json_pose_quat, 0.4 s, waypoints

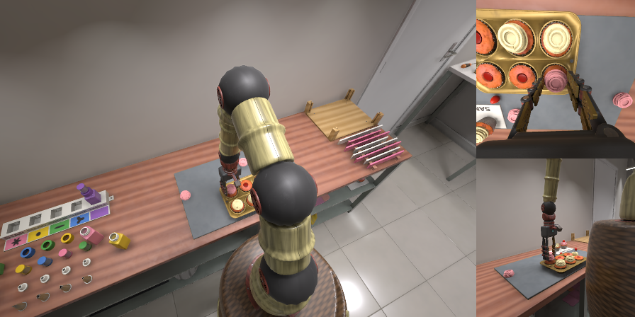R 475 -153 84, 0 0 -100, 19 98 0, 52. Camera 37 144 1044, 47 -37 -80, -61 -79 0
{"arm": {"position": [0.475, -0.153, 0.084], "rotation": [0.001, 0.094, 0.996, 0.001], "gripper": 0.052}}

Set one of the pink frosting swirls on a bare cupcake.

{"arm": {"position": [0.476, -0.153, 0.076], "gripper": 0.062}}
